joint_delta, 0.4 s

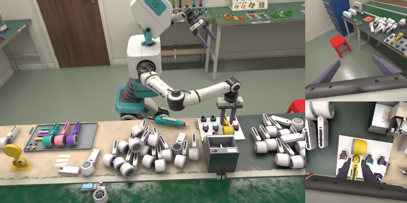R joints 92 64 -87 82 -90 95 -71, 495 -438 800, 0 0 -100, -100 1 0, 40. L joints 107 50 -70 117 89 -78 38, 494 112 1042, 59 -38 -71, -54 -84 0, 128. Torso joints 204. Base. Camera 123 -1436 1752, -3 79 -61, 100 -1 -6

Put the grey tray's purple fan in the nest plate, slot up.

R538495503501512539507500 B500500500
